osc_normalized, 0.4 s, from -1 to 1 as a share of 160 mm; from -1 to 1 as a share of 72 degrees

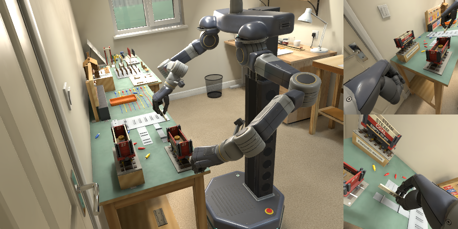R 440 -29 147, 1 -4 -100, 100 -1 1, 0, tips 15 39 124, 24 54 125, 6 54 125, -10 41 57, -22 41 51. L 432 469 145, 2 -39 -92, -84 49 -23, 0, tips 21 -44 81, 17 -48 125, 6 -44 74, -10 -40 66, -22 -39 60. Base. Camera 692 1175 719, -22 -87 -43, -95 29 -11

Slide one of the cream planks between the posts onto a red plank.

[0.036, 0.559, 0.175, -0.010, -0.009, 0.002, 1.00, 0.000, 0.000, 0.000, 0.000, 0.000, 0.000, 0.000, 0.000, 0.000, 0.003, 0.008, -0.008, 0.000, 0.000, 0.000, 0.000, 0.000, 0.000, 0.000, 0.000, 0.000, 1.00, 0.000, 0.000, 0.000, 0.000, 0.000, 0.000, 0.000, 0.000, 0.000, 0.000, 0.000, 0.000, 0.000, 0.000, 0.000, 0.000, 0.000, 0.000]
